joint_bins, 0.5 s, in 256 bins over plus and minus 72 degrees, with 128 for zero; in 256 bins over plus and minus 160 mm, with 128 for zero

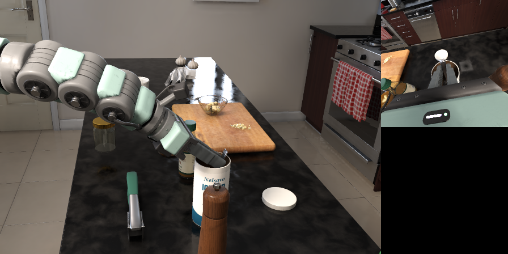R joints 27 -4 26 26 78 -14 -35, 542 -211 1057, 78 9 -62, 11 -99 -1, 14. Torso joints 593. Base. Camera 344 -897 1454, 18 89 -41, 98 -18 4

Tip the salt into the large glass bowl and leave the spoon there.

127 128 131 129 125 127 138 0 128 128 128 128
